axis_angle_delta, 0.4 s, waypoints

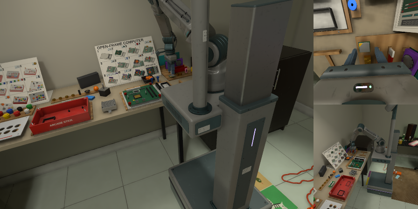R 546 10 57, 1 0 -100, 100 -2 1, 54. Base. Camera -582 492 544, 81 -25 -52, -35 -93 -11

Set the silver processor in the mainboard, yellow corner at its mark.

position: -0.5 -0.1 -2.2; rotation: -0.12 -0.08 -0.99 0.5
base: 0.0 0.0 0.0
